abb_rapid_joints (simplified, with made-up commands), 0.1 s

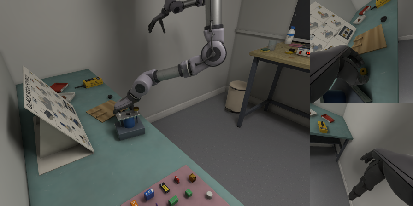R joints -30 67 126 29 -49 45, 402 -424 293, 0 0 -100, 100 0 0, 96, tips 15 -12 123, 26 105 124, 5 106 125, -16 106 122, -40 102 103. L joints -15 15 86 16 -34 -1, 368 375 21, 0 0 -100, -100 -1 0, 36, tips 15 -21 125, 23 -73 125, 5 -72 126, -11 -40 66, -27 -38 59. Torso joints 781. Base. Camera 14 1092 564, 23 -83 -51, -97 -26 -2
T_ROB_R: MoveAbsJ [-29.6,66.6,126.0,28.6,-49.5,45.2], v10, fine, tool0;
T_ROB_R: g_MoveTo 96.0;
T_ROB_R: Set_thumb [15.0,-12.0,123.1];
T_ROB_R: Set_index [25.9,105.4,124.4];
T_ROB_R: Set_middle [5.0,106.3,125.3];
T_ROB_R: Set_ring [-16.1,106.2,121.7];
T_ROB_R: Set_little [-39.7,102.0,103.2];
T_ROB_L: MoveAbsJ [-15.1,15.1,86.0,16.0,-33.9,-0.8], v10, fine, tool0;
T_ROB_L: g_MoveTo 36.3;
T_ROB_L: Set_thumb [14.8,-21.1,124.8];
T_ROB_L: Set_index [22.8,-72.7,125.3];
T_ROB_L: Set_middle [5.0,-72.2,125.5];
T_ROB_L: Set_ring [-11.3,-40.4,66.0];
T_ROB_L: Set_little [-27.1,-37.7,59.3];
Set_torso [781.3];
Set_base [0.0,0.0,0.0];

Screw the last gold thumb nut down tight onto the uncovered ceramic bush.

T_ROB_R: MoveAbsJ [-29.6,66.5,126.0,28.7,-49.5,45.1], v10, fine, tool0;
T_ROB_L: MoveAbsJ [-14.6,14.8,84.4,16.1,-32.9,-1.5], v80, fine, tool0;
T_ROB_L: g_MoveTo 36.4;
T_ROB_L: Set_thumb [14.9,-20.9,124.8];
T_ROB_L: Set_index [22.6,-72.1,125.9];
T_ROB_L: Set_middle [5.0,-72.3,125.5];
T_ROB_L: Set_ring [-11.5,-40.6,65.2];
T_ROB_L: Set_little [-27.1,-37.7,59.4];
Set_base [0.1,0.0,0.0];
